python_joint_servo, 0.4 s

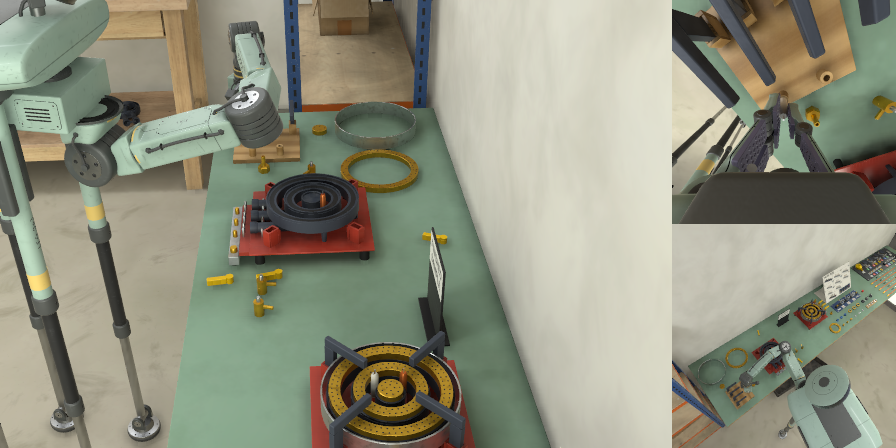R joints 3 106 -78 116 110 -93 40, 449 353 82, 0 0 -100, 96 -27 0, 9. Torso joints 618. Base. Camera 1028 -1371 1005, -17 81 -56, 98 20 -1
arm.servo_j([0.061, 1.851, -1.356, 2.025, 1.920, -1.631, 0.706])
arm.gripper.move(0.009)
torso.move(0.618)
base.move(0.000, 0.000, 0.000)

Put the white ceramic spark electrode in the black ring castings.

arm.servo_j([0.061, 1.871, -1.327, 2.007, 1.949, -1.653, 0.698])
arm.gripper.move(0.000)
